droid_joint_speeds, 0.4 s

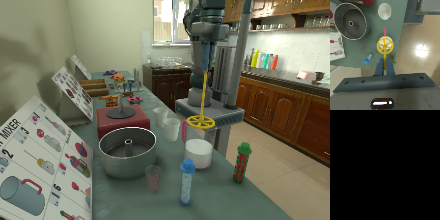R joints -30 28 37 63 -17 93 147, 396 429 371, 1 0 -100, -99 -10 -1, 7. Torso joints 505. Base. Camera 769 861 447, -43 -82 -38, -89 46 1

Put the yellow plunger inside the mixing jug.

[0.04, -0.02, -0.03, 0.32, 0.03, -0.28, 0.03, 1.00, 0.000, 0.000, 0.000, 0.000]
